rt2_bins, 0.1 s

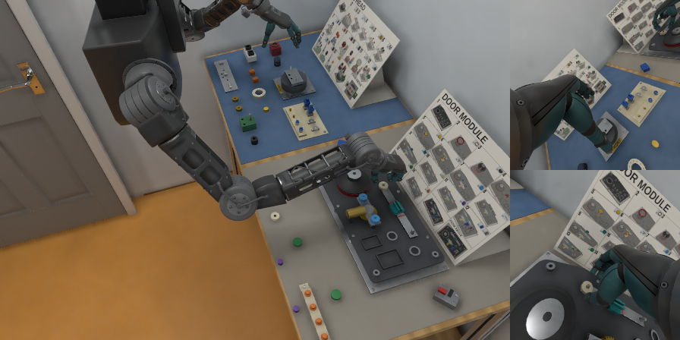R 659 -267 84, 1 2 -100, 98 17 1, 40, tips 15 20 124, 24 75 125, 6 74 125, -10 41 65. L 417 252 254, 0 -1 -100, -98 20 0, 96, tips 15 12 123, 21 -106 124, 4 -106 125, -13 -107 122. Base. Camera 264 -1008 1097, 0 64 -77, 99 -10 -8

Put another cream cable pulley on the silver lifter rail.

0 117 127 137 128 128 132 150 128 128 128 128 128 128 128 128 128 128 128 128 128 128 128 128 128 128 0 128 128 128 128 128 128 128 128 128 128 128 128 128 128 128
